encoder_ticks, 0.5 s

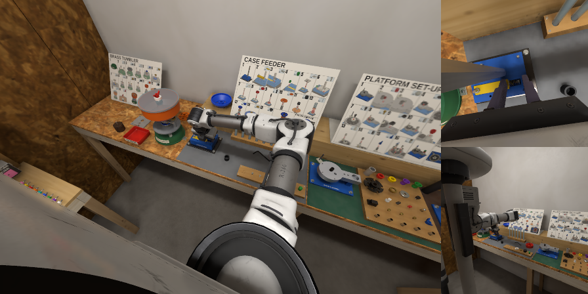R joints 13 89 -104 97 64 -75 90, 751 299 58, 38 0 -93, 1 -100 0, 32. Torso joints 670. Base. Camera 242 29 675, 60 24 -77, 37 -93 0
2192,3061,863,3150,2781,1194,3071,32,670,0,0,2048

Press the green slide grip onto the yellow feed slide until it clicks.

2363,3111,866,3311,2815,1225,2967,32,666,0,0,2048
